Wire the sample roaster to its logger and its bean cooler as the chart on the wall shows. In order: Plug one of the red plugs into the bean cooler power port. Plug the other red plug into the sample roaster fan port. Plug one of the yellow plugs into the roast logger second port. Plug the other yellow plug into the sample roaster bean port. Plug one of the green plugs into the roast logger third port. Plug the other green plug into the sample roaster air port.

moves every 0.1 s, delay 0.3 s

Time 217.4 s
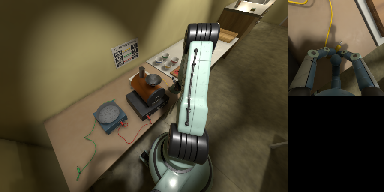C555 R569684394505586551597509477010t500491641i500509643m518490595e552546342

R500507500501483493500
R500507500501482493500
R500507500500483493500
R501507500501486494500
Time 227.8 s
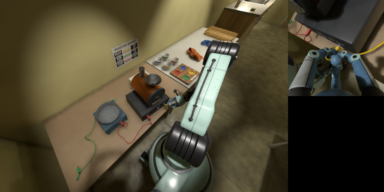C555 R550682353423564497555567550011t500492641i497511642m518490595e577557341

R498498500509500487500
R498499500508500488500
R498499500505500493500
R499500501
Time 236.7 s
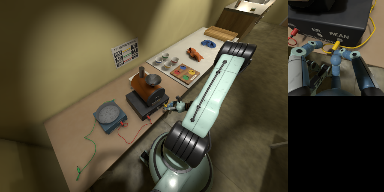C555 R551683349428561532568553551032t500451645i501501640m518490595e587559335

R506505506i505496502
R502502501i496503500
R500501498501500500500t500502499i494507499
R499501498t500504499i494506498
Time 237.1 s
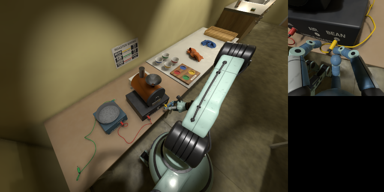C555 R554685351428561532568553551038t500450645i508493643m518490595e589561335

R497499497t500504499
R496497497t500504499
R497498498t500503499
Rt500503498
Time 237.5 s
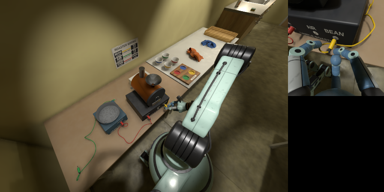C555 R554685350428561533568553551031t500452644i502499642m518490595e589561335

Rt500503498
Ri499501500
hold
R501501500
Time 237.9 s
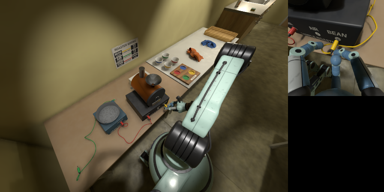C555 R553685350428561533568553551027t500457642i501500642m518490595e589560335

hold
R500500499
Ri500499500
R500500499
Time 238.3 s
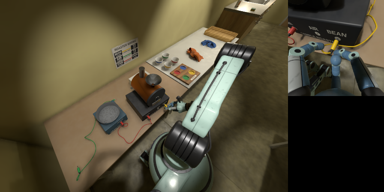C555 R553685350428561533568553551026t500458642i500501642m518490595e589561335

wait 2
Rt500496501
Rt500514499
Rt500515502
Rt500511504
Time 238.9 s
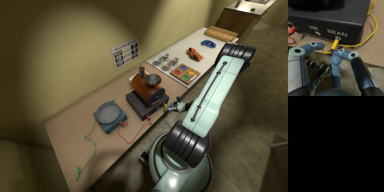C555 R553685349428561533568553551026t500457642i500500642m518490595e589561335

Rt500511503
Rt500514500
Rt500517498
Rt500518496
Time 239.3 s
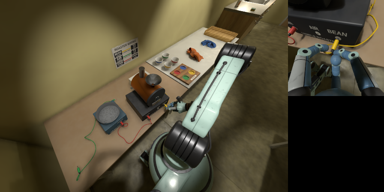C555 R553685349428561533568553551017t500471645i500500642m518490595e589561335

Rt500521491i501499499
Rt500521491i501496498
Rt500521490i501492496
Rt500521490i500487495
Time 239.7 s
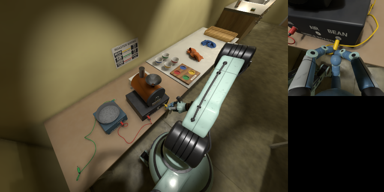C555 R553685349428561533568553551010t500486645i501505643m518490595e589561335

Rt500521489i497485494
R501501502i495484493
R500499502501500497500
R498497502503500495500
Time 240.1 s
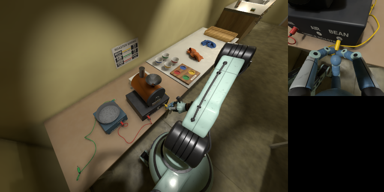C555 R553684349427561532567553552009t500490646i502507642m518490595e589560335

R497495501504501495500
R497495501504501495500t500510495i499487498
R497497502t500511494i497484497
R498499502501500499500t500512493i497485497
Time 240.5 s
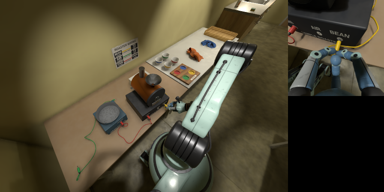C555 R552683349431563535570547553009t500492645i501508642m518490595e587558335

Rt500514493i496484495
Rt500515492i494483492
R498500502501500499500t500517492i493483491
R497500502504500495500
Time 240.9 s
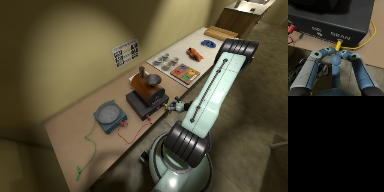C555 R552682349433565536572544554009t500491646i499508643m518490595e586556335

R496500503508500490500
R496499503509500488500
R496499503509501488500t500502498i503488496
R496500504509501488500t500500499
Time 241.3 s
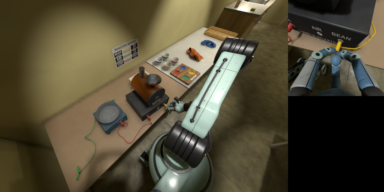C555 R551682349438567540574535557009t500492646i498509643m518490595e584554335

R497500504508500489500t500499499
R497501505502500498500t500502498i500487495
R497501506495500507500t500506497i499486495
R498501506492501511500t500510495i498486496
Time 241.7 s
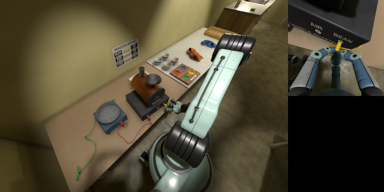C555 R550682349450572549579514560010t500489646i499507641m518490595e580552336

R498501506492501512500
R498501507491500513500
R498501507491500513500t500512494i504492501
R498501506491501512500t500516492i505489501
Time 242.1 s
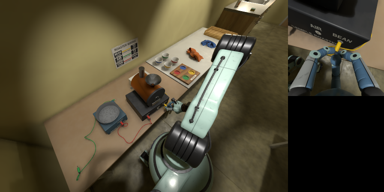C555 R550682350439568541575533557009t500489645i498507641m518490595e582553336

R498501506491501512500t500520490
R498501505491500513500t500521489i503488500
R498501506492500511500t500521489i502487499
R497501506499501502500i500486497
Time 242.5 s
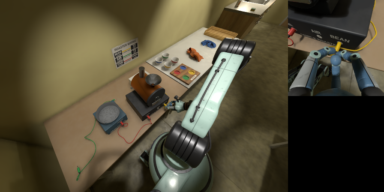C555 R550682350429562533568551552009t500491645i498508642m518490595e586558336

R497501505505501493500
R497501505505500493500
hold
hold
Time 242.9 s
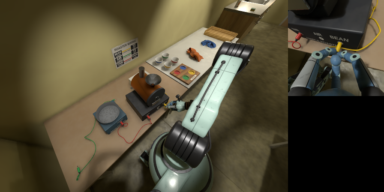C555 R550682350426560531566555550009t500494645i498510643m518490595e586559337

R499501504
R501501502
R502502501
R502502500
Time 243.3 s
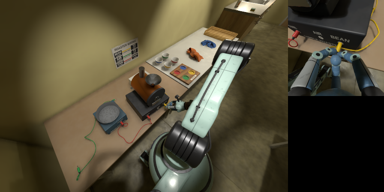C555 R550682350427561532567553552009t500494645i498511643m518490595e586558336

R502501500
hold
hold
Rt500486503i501486496
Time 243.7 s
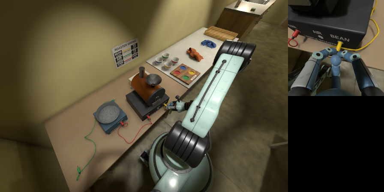C555 R551682349427561532567553552009t500494646i499511644m518490595e587558335

Rt500488502i500486495
Rt500489501i499486494
Rt500489501i498486493
Rt500489500i498486493
Rt500489500i499486494
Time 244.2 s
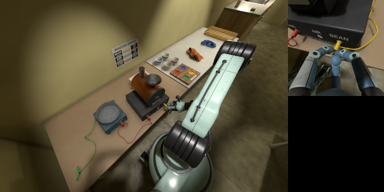C555 R551683350428561532568553551011t500483648i500503641m518490595e587558335

Rt500489499i499486495
Rt500489499i499487496
Rt500489499i500488498
Rt500489498i500489498
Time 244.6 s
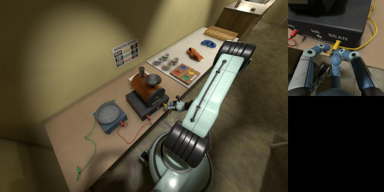C555 R551683350428561532568553551018t500470647i500500640m518490595e587558335

Ri501490498
Ri502491498
Ri503493498
Ri504494497
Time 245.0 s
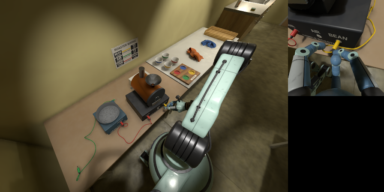C555 R551683350428561532568553551026t500458645i500499642m518490595e587558335

R503494499i506495498
R511486500
R517479505500503499500
R520475511500507497500t500503499i498502501
R518471518500512495500t500504498i496505501
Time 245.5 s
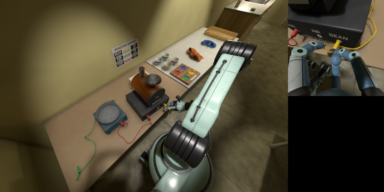C555 R553681349428561532568553551029t500456645i503498640m518490595e588556333

R515467526499518492500t500504498i496505501
R511465529499521490500t500504498
R509466530500522488500t500504498
R506467533500521486500
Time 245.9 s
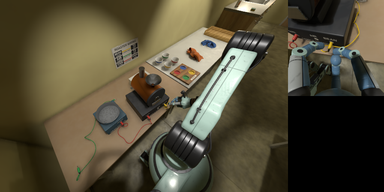C555 R561669356437566542577549541027t500460644i503499641m518490595e581541326

R501469535500517484500t500502499
R492471541500512483500
R483475546500505482500
R475478550500500482500
